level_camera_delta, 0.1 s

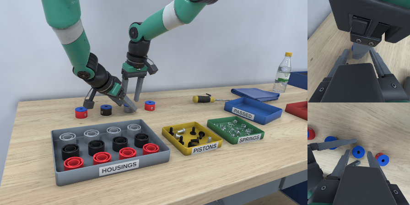R -67 280 781, -13 98 15, 77 0 64, 49. L -77 301 772, 43 69 59, 81 0 -58, 60. Base. Camera 328, 3 34 94, 100 -7 0

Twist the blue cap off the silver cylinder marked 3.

R500500500500500500500 L500501499500500500500 B500500500
